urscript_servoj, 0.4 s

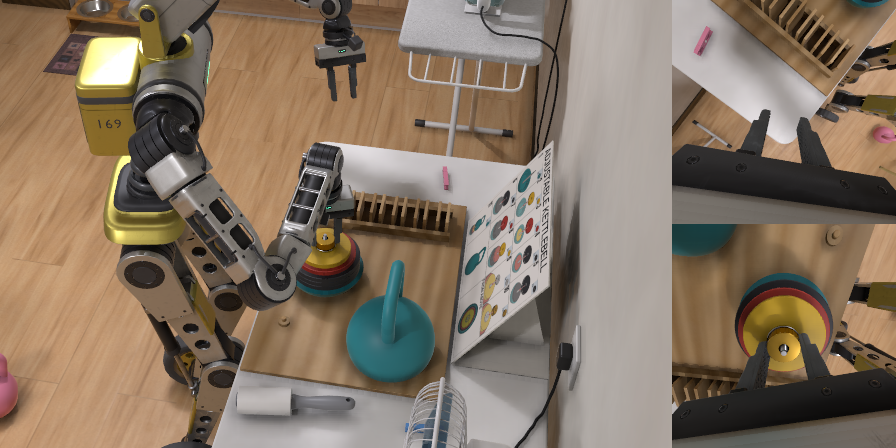R joints 40 33 -62 119 -128 105 152, 331 -107 868, 0 0 -100, -99 -15 0, 38. L joints 52 79 -62 113 96 -68 -48, 384 297 941, 9 -36 -93, -97 -23 0, 36. Torso joints 456. Base. Camera 307 -1465 2204, 2 72 -69, 100 -3 0
servoj([0.6957, 0.5711, -1.0884, 2.0766, -2.2377, 1.8251, 2.6562]) # right
rq_move(166) # right
servoj([0.9057, 1.3721, -1.0874, 1.9675, 1.6676, -1.1953, -0.8340]) # left
rq_move(172) # left
set_torso([0.456])
set_base([0.000, 0.000, 0.0000])

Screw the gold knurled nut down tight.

servoj([0.8291, 0.6183, -1.2381, 2.0767, -2.1562, 1.7256, 1.8573]) # right
rq_move(106) # right
set_base([0.000, 0.000, -0.0002])
